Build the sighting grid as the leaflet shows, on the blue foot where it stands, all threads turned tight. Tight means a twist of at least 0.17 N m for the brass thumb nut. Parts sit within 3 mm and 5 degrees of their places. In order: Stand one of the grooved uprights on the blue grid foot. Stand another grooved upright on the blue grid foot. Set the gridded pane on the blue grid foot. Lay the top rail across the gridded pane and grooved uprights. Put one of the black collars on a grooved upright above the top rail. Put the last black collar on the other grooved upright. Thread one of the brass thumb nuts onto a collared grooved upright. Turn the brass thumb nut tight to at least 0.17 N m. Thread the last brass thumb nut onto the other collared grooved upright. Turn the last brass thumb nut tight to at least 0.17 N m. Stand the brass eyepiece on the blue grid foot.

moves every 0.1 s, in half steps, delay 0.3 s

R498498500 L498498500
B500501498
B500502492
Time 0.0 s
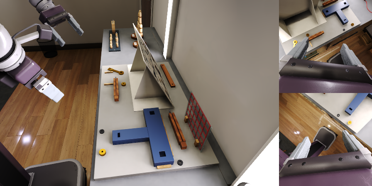C540 R439570343508590543580520444094e401458318 L433570424562573471450508414094e379463428

B501504484
B501506475
R500500500 L500500500 B502507467
B502509459
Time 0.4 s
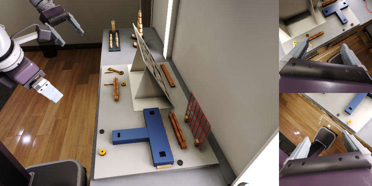C540 R439570343508590543580520443094e400458318 L434570423562573470449508415094e379463428

B503511452
B503513446
B503514440
B504515434
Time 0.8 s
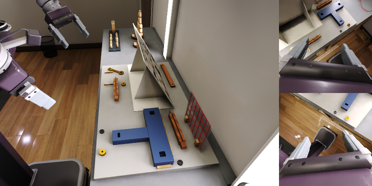C540 R436570337513590542573520435094e396458317 L440570418558573464440508421094e386463428

B504516430
B505517425
B505518421
B505518419
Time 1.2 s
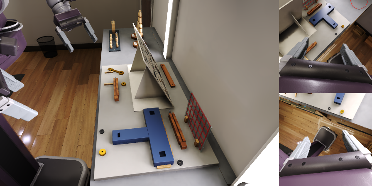C540 R431570328521590539560520422094e388458315 L450570407550573453426508433094e398463427

B505519419
B505519417
B505519416
B505518419
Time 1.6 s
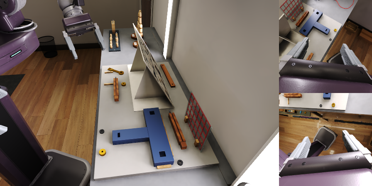C540 R422570318529590533539520410094e377458316 L459571390538573443412508453094e413463422

B505519420
B505518422
B504517425
B504516430
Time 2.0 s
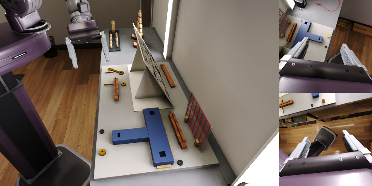C540 R410570311536590525516520403094e366458320 L464570372522573435403508476094e427463414

B504515435
B504514440
B503512447
B502511453
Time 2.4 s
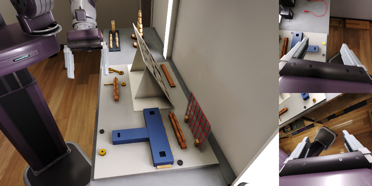C540 R398570307541590516494520402094e357458325 L464570354507573432400508498094e438463403

B502509460
B502507468
B501506475
B501504484
